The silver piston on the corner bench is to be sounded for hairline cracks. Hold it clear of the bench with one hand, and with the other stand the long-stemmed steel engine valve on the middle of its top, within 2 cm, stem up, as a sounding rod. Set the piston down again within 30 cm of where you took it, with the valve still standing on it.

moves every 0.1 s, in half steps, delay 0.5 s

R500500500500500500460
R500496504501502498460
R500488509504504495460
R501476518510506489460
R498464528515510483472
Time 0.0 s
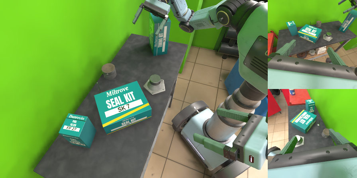C553 R506610417447557437416476549110e573639473 L542604298436548559574517566110e624632243

R495454531517514477500
R492450527521518474500
R487452518523520473500
R481456509524520476500
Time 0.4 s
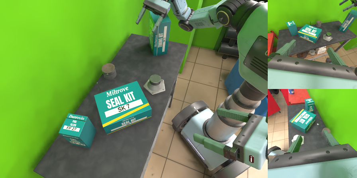C553 R506608418447560440417477550067e572637474 L542604298436548560574517566110e624632243

R471466495524520476500
R463476480522522477500
R450494461520524481500
R436514444517526483500
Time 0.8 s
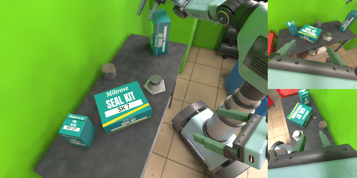C553 R504598425453576455419484557046e563619481 L542604298436548560574517566110e624632243

R429534434512524488500
R430550432506520492500
R432560433499518497500e458454452
R435568435496518500500e458472452
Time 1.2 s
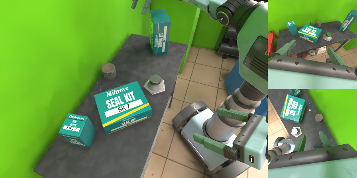C553 R498592422463589476426487567046e553595481 L542604298436548559573517566110e624632243

R436574437493516501500e459478450
R436576439492514503500e459488450
R438578443491514505500
R440582444489514504500e463494447
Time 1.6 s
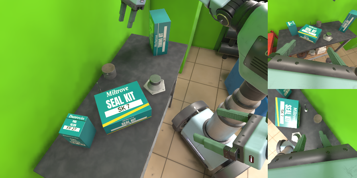C553 R483600409468594489438488577046e544574472 L542604298436548559573517566110e624632243

R441586446488512503500e465484437
R443586452488512503500e467480429
R447584458490514502500e468490428
R451578464490512502500e468500430
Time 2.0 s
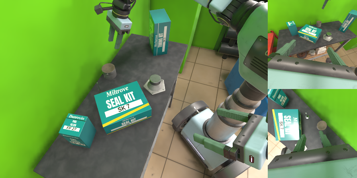C553 R469615395467594490448491585046e534568461 L542604298436548559573517566110e624632243

R463564474493510501500
R476542485496508498500
R490524493
R496508498
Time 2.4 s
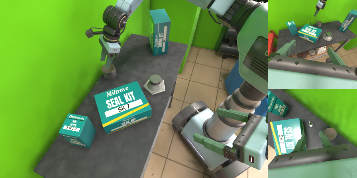C553 R457634384464593487457496590046e526565447 L542604298436548559573517566110e624632243

hold
hold
R500502500
R496508498
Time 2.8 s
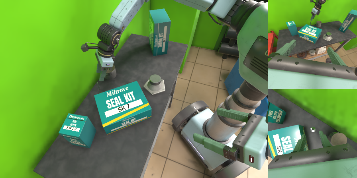C553 R450646379464592486464500593046e520567435 L542604298436548559574517566110e624632243

R493516497
R486532491
R483546490500500500484
R481552489e487516461
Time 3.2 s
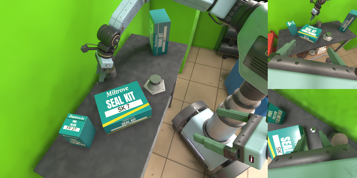C553 R450646379464592486464500593046e520567434 L542604298436548560574517566110e624632243

R479548493e489498442
R483534494e494492446
R490520498e497494463
hold
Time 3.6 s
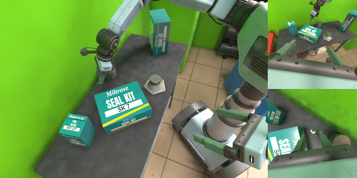C553 R448651378464592486464500593046e519569432 L542604298436548560574517566110e624632243

R498500499
hold
R500500500500500500470
R500502500
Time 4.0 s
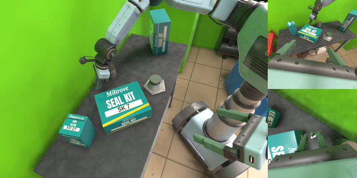C553 R444660377464592486464500593030e516571421 L542604298436548560574517566110e624632243

hold
hold
hold
hold
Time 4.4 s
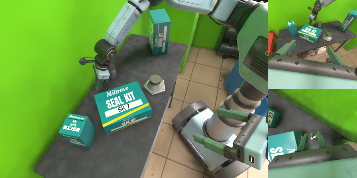C553 R444661376464592486464500593030e516570419 L542604298436548560574517566110e624632243

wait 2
R502490501 L494504508502500501460
R504476502500498500500 L486510520503502499460
R512454503500494500500 L473520538504504500460
R522434504500490500500 L460528552506506501460
R540422505500488500500 L451536568509508500460
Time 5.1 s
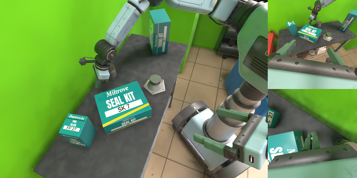C553 R444661377464592486464500593005e516571419 L542604298436548560574517566110e624632243

R554416507500486500500 L445540576511508501472
R567422507500484500500e540448561 L443542579513508501500
R575430504501484498500e539462567 L443542579513510501500
R584448490501482498500e537468553 L441542579511510501500
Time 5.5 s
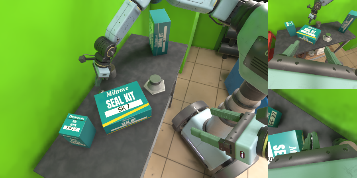C553 R445656377464592485462500592005e517567422 L539606302437547561575516565080e621634245

R591468476501482498500e532468530 L441542579511508501500
R598490464501486498500e524478520 L442542577511508501500
R595500458500488500500e513488510 L442540577511508501500
R585504460500490500500e506492505 L440542578511508501500
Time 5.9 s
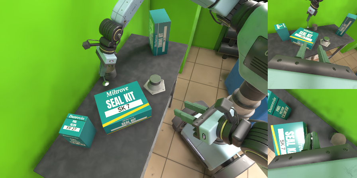C553 R456639378465592481453500588005e525555432 L528614317441542569578511561038e612640255

R573504466501492498500e501500503 L442542577511508501500
R553502476e501502503 L448536569511508501500
R533500487498498499500 L455530559509506500500
R514498493 L468522540506504501500
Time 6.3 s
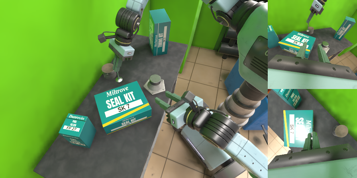C553 R475631373468592478442500582005e532548440 L515623334446535576583506556038e603644269

L480514524504502500500
L490506508
R500500500 L497500503500500500500
L500500500
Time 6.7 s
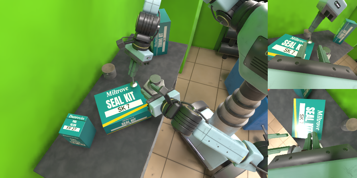C553 R490632366469592477438499578005e533547441 L503632351451529582586502550038e595644283

hold
hold
L497504505
L491506514
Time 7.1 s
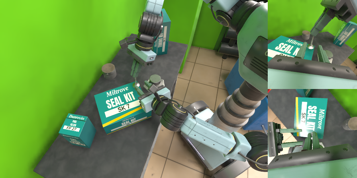C553 R492631366469592476437500578005e533547441 L498635357453526584587500549038e592643289

L486512526
L479516536500500500488
L475518544
L476514542
L483510532
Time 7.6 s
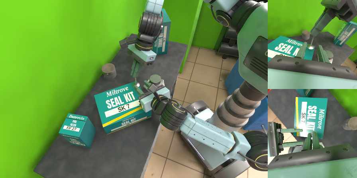C553 R492631366469592476438500578005e533547441 L498635358453526584587500549038e592643289

L492506518
L497504507
hold
hold
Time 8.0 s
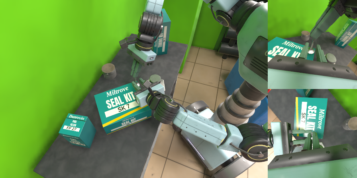C553 R492631366469592476438500578005e533547441 L493639366453526585587500548026e589641296

L500498500500500500474
hold
L498500499
hold
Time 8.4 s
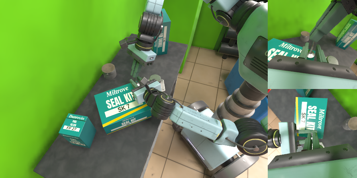C553 R492631366469592476438500578005e533547441 L491640370453526584587500549026e587639300

hold
hold
hold
hold
R500500500500500500525
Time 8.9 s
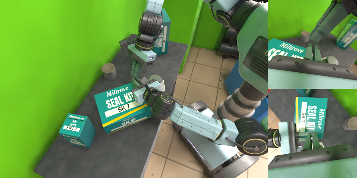C553 R492631366470592476438500578005e533547441 L491640369453526584587500549004e587639300

hold
hold
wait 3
R503496503
R507488508500502500500
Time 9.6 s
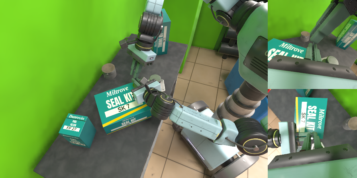C553 R492631366470592476438500578019e533547441 L491640369453526584587500549004e587639300

R511486525499508502500
R515492549497514505500
R508504572496520509500
R492520589496524509500 L501500503
R470532592496526509500 L500498500
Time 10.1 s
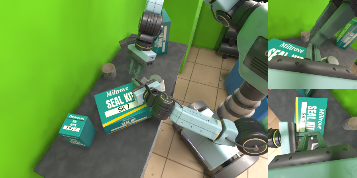C553 R492631366470592476438500578030e533547441 L491640369453526584587500549004e587639300

R457536588496528509500 L499496497500502500500
R446538583496526509540 L498488495500504500500
R438540577498526510540 L498480490500504500500
R431544572498526510540 L495470487500506500500
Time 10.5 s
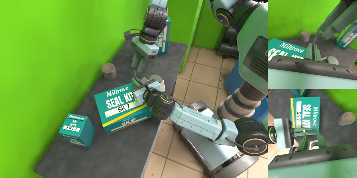C553 R494630376463590477445499584030e539547451 L491640369453526584587500549004e587639300

R429544566498526510540 L493462481500508500500
R432544557498524510534 L495454478500510500500
R438544544498522510500 L494448475500512500500
R450538527498518508500 L492446474502512501500
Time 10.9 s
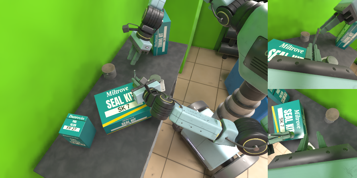C553 R486637394454587482463499593032e543558465 L491638369454526585588500547004e586638300

R467526513499512506500 L495450478502512501500
R483514503500506504500 L496458480500510500500
L496468485500506500500
L497478488500504500500
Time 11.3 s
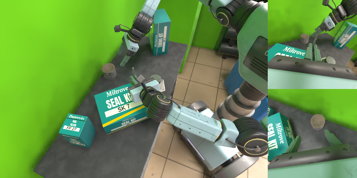C553 R471647409445583490481500598090e541568468 L490631365459526587591500542004e583633297

R500500500 L499486493
L499490497500502500500
hold
hold
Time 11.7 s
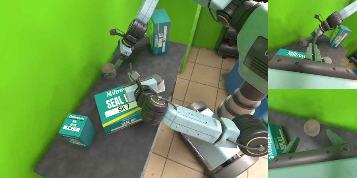C553 R464653413440580495491500600095e537571466 L489620360467525591594500534004e578624296

hold
R498506499
R492514498
R481524498
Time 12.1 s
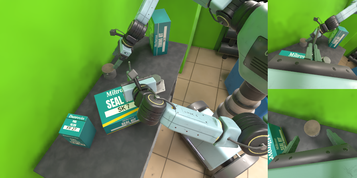C553 R463653413440580495491499600095e537571465 L488616359469525592595500532004e577620295

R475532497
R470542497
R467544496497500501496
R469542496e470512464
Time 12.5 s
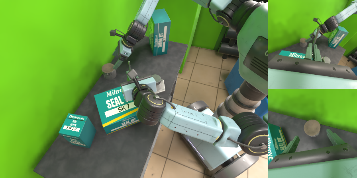C553 R463654413440580495491499600095e537572465 L488616359469525592595500532004e577620295

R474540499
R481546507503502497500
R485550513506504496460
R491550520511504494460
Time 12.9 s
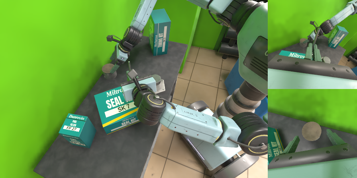C553 R457661412440580495491499600095e532573460 L488616359469525592595500532004e577620295

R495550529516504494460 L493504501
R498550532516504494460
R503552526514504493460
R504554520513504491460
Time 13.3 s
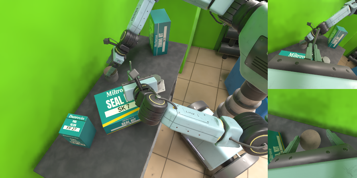C553 R453663408438578489490506599085e528574455 L489616359469525592595501532004e577620295

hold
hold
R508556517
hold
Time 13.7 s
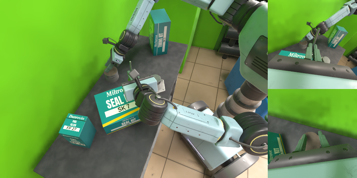C553 R451662410437577490490505599033e528575455 L489616359469525592595501532004e577620295

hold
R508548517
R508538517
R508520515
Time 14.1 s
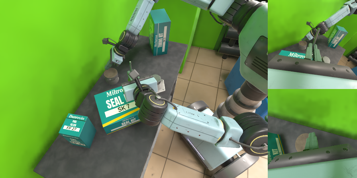C553 R451662409436577492491502600000e527574454 L489616358469525592595501532004e577620295

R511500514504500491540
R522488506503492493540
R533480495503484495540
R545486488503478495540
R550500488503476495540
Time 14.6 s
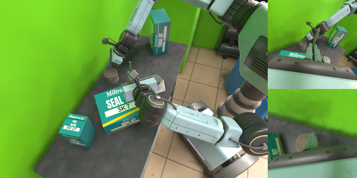C553 R451662410437577493491502600000e527574454 L489616358469525592595500532004e577620295

R544508490502478496540
R537508491502480496533
R528506493502486496500
R518502495501492498500
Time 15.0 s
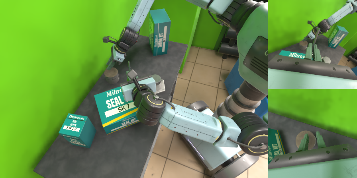C553 R455660410441580491485500599033e530571457 L488616359469525592595500532004e577620295

hold
hold
R500502500
hold
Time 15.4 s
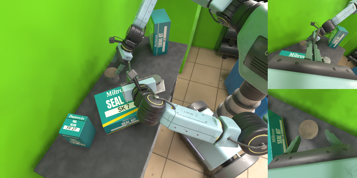C553 R464661408446582483469499595091e534570462 L488616359469525592595500532004e577620295

hold
R495504497
R487508494497498501500
R475514488496498505500
R466522484497498505496
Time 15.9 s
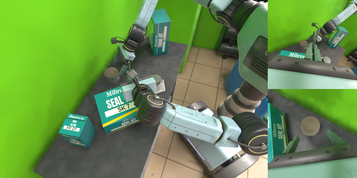C553 R467661407447583481465499594095e535570462 L488616359469525592595500532004e577620295

R465528481497498505500
R468528483
R478522490
R487514494
